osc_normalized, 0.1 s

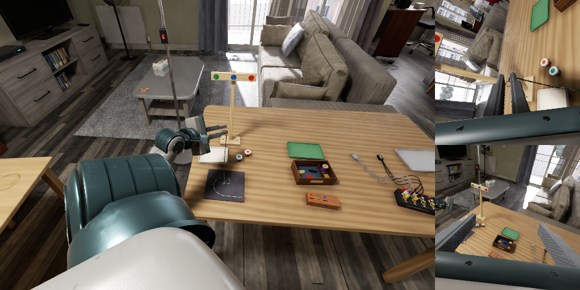R 606 -41 1282, 24 91 -35, 97 -26 0, 128. L 445 590 894, 90 24 -36, -15 -61 -78, 12. Camera 97 71 1399, 38 62 -68, 85 -53 0

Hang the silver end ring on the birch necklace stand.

[0.000, 0.000, 0.000, 0.000, 0.000, 0.000, -1.00, 0.035, 0.008, 0.118, 0.084, -0.075, -0.010, 0.86]
